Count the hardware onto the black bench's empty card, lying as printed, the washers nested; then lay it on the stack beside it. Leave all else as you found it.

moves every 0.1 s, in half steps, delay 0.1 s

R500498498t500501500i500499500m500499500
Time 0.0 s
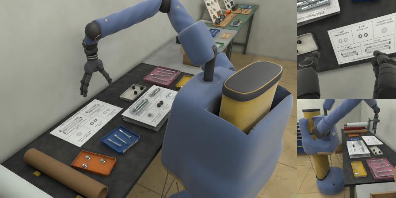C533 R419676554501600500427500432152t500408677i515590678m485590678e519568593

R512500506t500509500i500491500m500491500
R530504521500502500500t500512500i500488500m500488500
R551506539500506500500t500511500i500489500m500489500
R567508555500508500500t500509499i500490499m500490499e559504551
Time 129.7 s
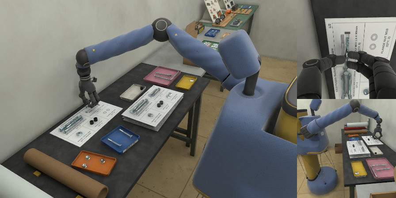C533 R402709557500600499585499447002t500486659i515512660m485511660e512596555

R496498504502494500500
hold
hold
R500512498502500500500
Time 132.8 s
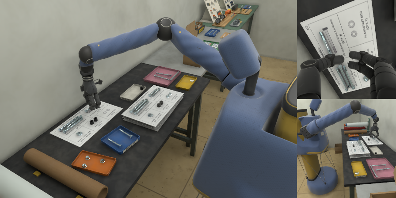C533 R411705541499600493556495417010t500483659i515515660m485515660e519597566

R535498441492536498500
R533498441492536498500
R533498443492536498500
R533496443492536498500
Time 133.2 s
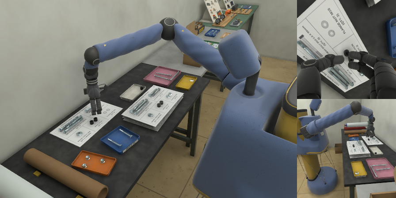C533 R418705529497599489532490406010t500483659i515515660m485515660e523599573

R535498441492536498500
R533498443492536498500
R533498443492536498500e508520520
R533498443492536496500
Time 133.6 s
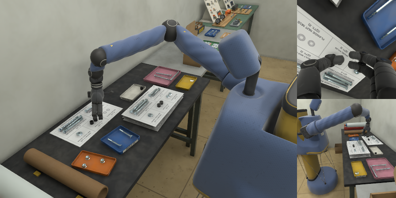C533 R425705517494599485505485401010t500483659i515515660m485515660e526603579

R533498441492534498500
R533498441492534498500
R535496443492536498500
R535496443492536498500
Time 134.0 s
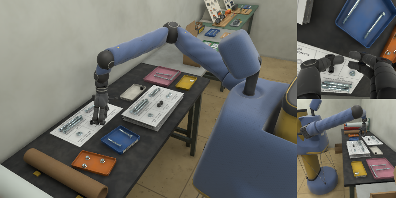C533 R432704504491598482479480404010t500483659i515515660m485515660e528608583

R533498441494536498500
R533498441494536498500e498518506
R533498441492534498500e498514504
R533498445492534498500e496518504
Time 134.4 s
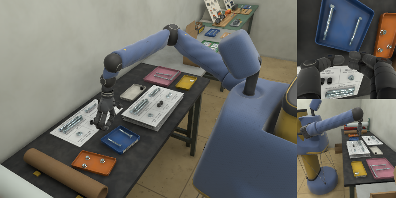C533 R438704494487597481457477413010t500483659i515515660m485515660e527611584

R529498451494530498500
R521498460496522498500
R512498478498512500500
R504498490498504500500
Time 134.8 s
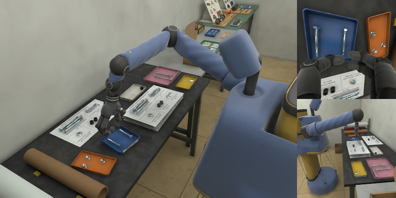C533 R443704485484597480441475424010t500483659i515515660m485515660e526613584

hold
hold
hold
hold
hold
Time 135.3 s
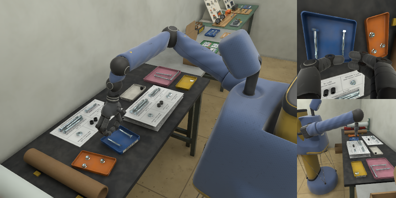C533 R443704485484597480440474424010t500483659i515515660m485515660e526614584

R500500496
hold
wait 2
R512508490
R522520480
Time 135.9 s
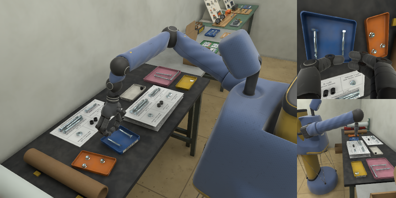C533 R443704484484597480440474424010t500483659i515515660m485515660e526614584

R530532477
R530538475
R522538482
R512536488500498500500
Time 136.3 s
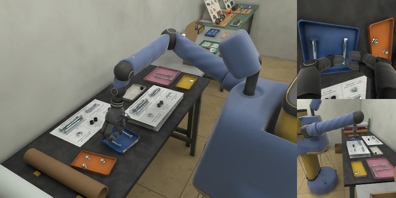C533 R449712480484597480440474424010t500483659i515515660m485515660e525619584

R504530494e496518502
R502522496
hold
R500504498
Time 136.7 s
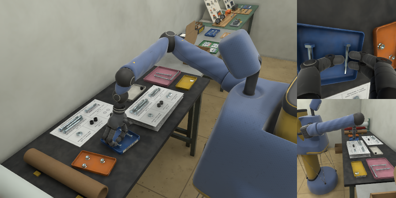C533 R450717479484597480441474424009t500483658i515515660m485515660e524621584

hold
hold
Rt500505500i500496500m500495500
hold
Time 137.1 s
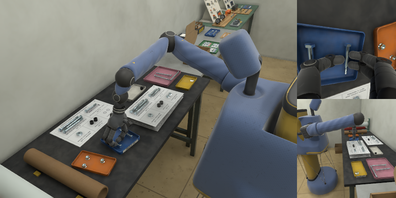C533 R450717479485597480441475424009t500484658i515515660m485515660e524621584

Ri500496500
Rt500500501i500501500m500501500
Rt500501499i500499499m500498499
Rt500503498i500497499m500497498
Ri500497499
Rt500504498i500497499m500496498
Ri500496499
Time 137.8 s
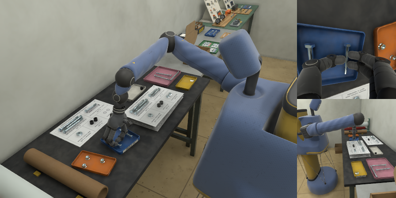C533 R450717479484597480441474424003t500487658i515512660m485512660e524621584

Rt500505498m500495498
Rt500505497i500496498
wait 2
R500480498
R498458502502496500500
R492446516504482502500
R481450532506470502500
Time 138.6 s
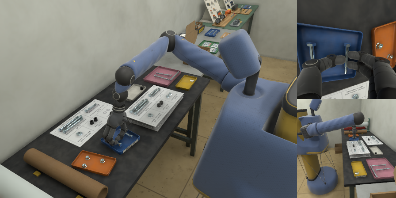C533 R450714480485597480441475423003t500487658i515512660m485512660e524619584

R473464548508466502500e516462500
R469478555510464500500e516444492
R467490559510464500500e516436486
R467494559510464502500e512452488
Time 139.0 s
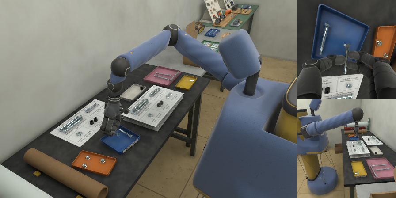C533 R445706489488598482462479410003t500487658i515512660m485512660e528609584

R469498559510464502500e508472492
R467500561510464502500e504482494
R467500561510464502500e500484490
R469500559510464502500e498482488
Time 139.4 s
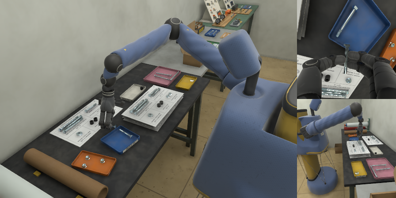C533 R438706503491598485488484402003t500487658i515512660m485512660e530601581

R469500557510464504500
R469500559510466504500
R467498561510466502500
R467498559512464502500
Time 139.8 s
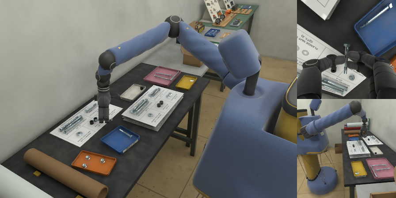C533 R430707518493599489518491402003t500487658i515512660m485512660e529597578

R467500557512464502500
R469500559510464502500e490484478
R469498559510464504500
R469498559510464504500e488500488
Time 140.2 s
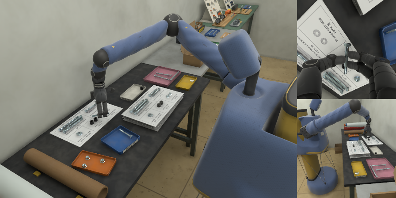C533 R424707529495600494540496409003t500487658i515512660m485512660e528594575

R469500559510466502500e484506488
R467502559510466502500
R467498559512464504500
R469498559512464504500
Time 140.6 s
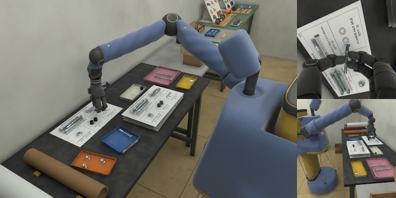C533 R416708545494600499565503424003t500487658i515512660m485512660e525592571

R471498557510466502500
R471500553510466502500
R475498546508472502500
R481496536506478502500
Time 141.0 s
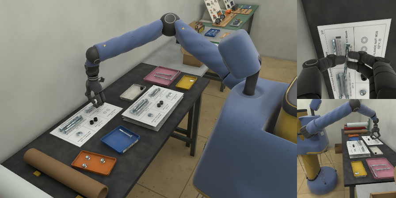C533 R410708557492600503582508444003t500487658i515512660m485512660e523592567

R490496520504488502500
R498498504504496502500
hold
hold
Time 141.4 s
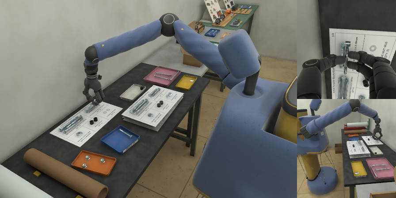C533 R408708561491599505586510451003t500487658i515512660m485512660e523592567

R500510496
R500526496
R500532498
R500528498
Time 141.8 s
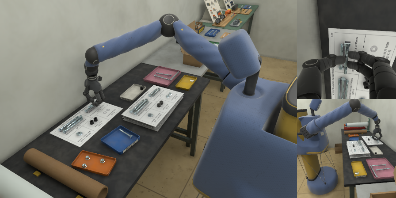C533 R408712561491599505586510450003t500487658i515512660m485512660e522594568

R502522498
R502514496
R500504498
hold
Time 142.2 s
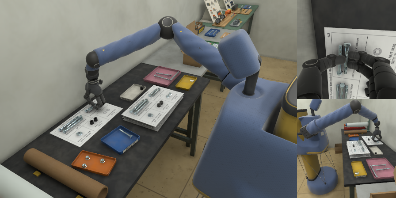C533 R408716561491599505586510451003t500487658i515512660m485512660e521596569

R500498498
hold
R502498498500500502500
R502498498504500508500
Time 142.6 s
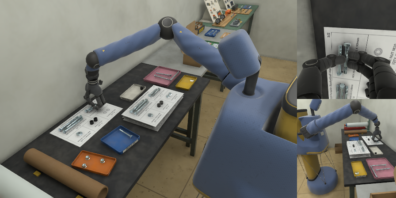C533 R408717561491599505586511450003t500487658i515512660m485512660e522596569

R502500498508500512500
R502500496510500516500e518494516
R500500496508500516500
R500498496506500510500
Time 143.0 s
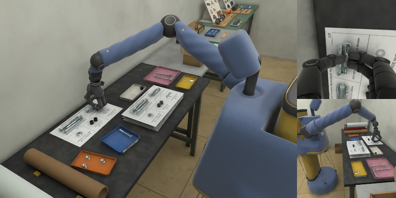C533 R408717561482598511585521451003t500487658i515512660m485512660e525595572

hold
hold
hold
Rt500503498i500498500m500498499
Rt500501500i500499500m500499500
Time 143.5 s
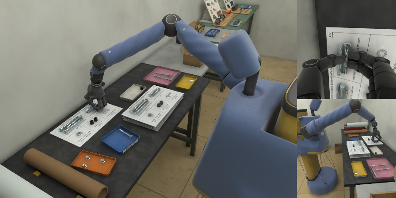C533 R408717561479597512584524452003t500487658i515512660m485512660e527594573

Rt500498500i500502500m500502500
Rt500497500i500503500m500503500
Rt500496500i500505500m500505500
Rt500496500i500503500
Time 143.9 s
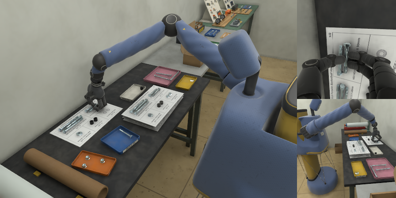C533 R408717561479597512584524452007t500485658i515514660m485514660e527594573

Rt500498500i500502500
hold
R500486496
R500468494
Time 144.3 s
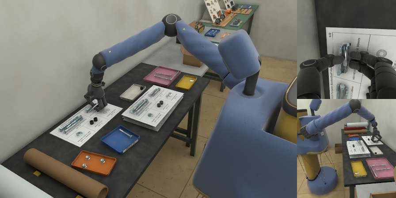C533 R408717561479597512584524452012t500482658i515516660m485517660e527594573

R492456476500506500500
R481458448498518500500
R471470419498526498500
R468488403498530498500e439510429
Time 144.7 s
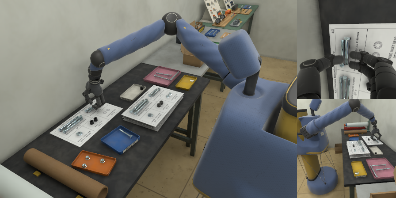C533 R405709554480597513580524444012t500482658i515516660m485517660e523592567

R464500399500530498500
R464502399500530498500
R466504399498530498500
R466506399498530498500
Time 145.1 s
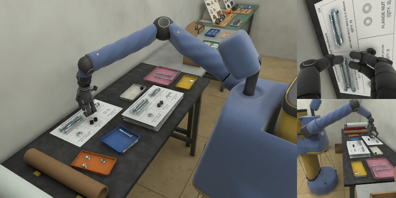C533 R399709536484598515568522430012t500482658i515516660m485517660e513594554

R466506401498530498500
R468504405498528498500e446530409
R472502415500526498500
R475502426500522500500
